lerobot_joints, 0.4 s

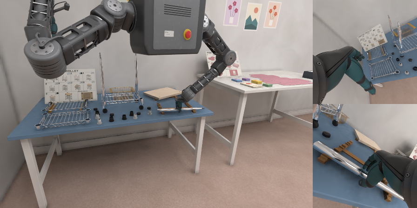R joints -10 60 -73 112 -46 -75 125, 218 -308 30, 22 -11 -97, 89 -38 25, 38, tips 15 20 124, 21 73 125, 4 73 125, -12 74 121. L joints -40 49 75 142 81 -94 11, 295 458 500, 0 0 -100, -100 0 0, 96, tips 15 12 123, 21 -106 124, 4 -106 125, -13 -107 122. Torso joints 366. Base. Camera -744 535 529, 78 -52 -34, -55 -84 2
{"right_j1.pos": -10.2, "right_j2.pos": 59.6, "right_j3.pos": -72.5, "right_j4.pos": 112.2, "right_j5.pos": -46.4, "right_j6.pos": -75.0, "right_j7.pos": 125.4, "right_grip.pos": 40, "right_thumb_x.pos": 15.0, "right_thumb_y.pos": 20.3, "right_thumb_z.pos": 124.4, "right_index_x.pos": 21.0, "right_index_y.pos": 73.5, "right_index_z.pos": 125.3, "right_middle_x.pos": 4.0, "right_middle_y.pos": 73.4, "right_middle_z.pos": 124.8, "right_ring_x.pos": -12.3, "right_ring_y.pos": 73.7, "right_ring_z.pos": 121.5, "left_j1.pos": -39.5, "left_j2.pos": 48.7, "left_j3.pos": 75.5, "left_j4.pos": 141.8, "left_j5.pos": 81.1, "left_j6.pos": -94.3, "left_j7.pos": 11.2, "left_grip.pos": 100, "left_thumb_x.pos": 15.0, "left_thumb_y.pos": 12.0, "left_thumb_z.pos": 123.1, "left_index_x.pos": 21.1, "left_index_y.pos": -105.6, "left_index_z.pos": 124.2, "left_middle_x.pos": 4.0, "left_middle_y.pos": -106.2, "left_middle_z.pos": 125.3, "left_ring_x.pos": -12.5, "left_ring_y.pos": -106.9, "left_ring_z.pos": 121.5, "t1.pos": 366.4, "forward.pos": 0.0, "left.pos": 0.0, "turn_left.pos": 0.0}

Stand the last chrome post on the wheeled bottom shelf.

{"right_j1.pos": -10.2, "right_j2.pos": 59.6, "right_j3.pos": -72.5, "right_j4.pos": 112.3, "right_j5.pos": -46.4, "right_j6.pos": -75.0, "right_j7.pos": 125.4, "right_grip.pos": 25, "right_thumb_x.pos": 15.1, "right_thumb_y.pos": 29.3, "right_thumb_z.pos": 124.5, "right_index_x.pos": 20.9, "right_index_y.pos": 64.9, "right_index_z.pos": 125.3, "right_middle_x.pos": 4.0, "right_middle_y.pos": 66.5, "right_middle_z.pos": 124.8, "right_ring_x.pos": -12.3, "right_ring_y.pos": 65.1, "right_ring_z.pos": 121.5, "left_j1.pos": -39.5, "left_j2.pos": 48.7, "left_j3.pos": 75.5, "left_j4.pos": 141.8, "left_j5.pos": 81.1, "left_j6.pos": -94.3, "left_j7.pos": 11.2, "left_grip.pos": 100, "left_thumb_x.pos": 15.0, "left_thumb_y.pos": 12.0, "left_thumb_z.pos": 123.1, "left_index_x.pos": 21.1, "left_index_y.pos": -105.6, "left_index_z.pos": 124.2, "left_middle_x.pos": 4.0, "left_middle_y.pos": -106.2, "left_middle_z.pos": 125.3, "left_ring_x.pos": -12.6, "left_ring_y.pos": -106.9, "left_ring_z.pos": 121.5, "t1.pos": 366.4, "forward.pos": 0.0, "left.pos": -0.1, "turn_left.pos": 0.0}
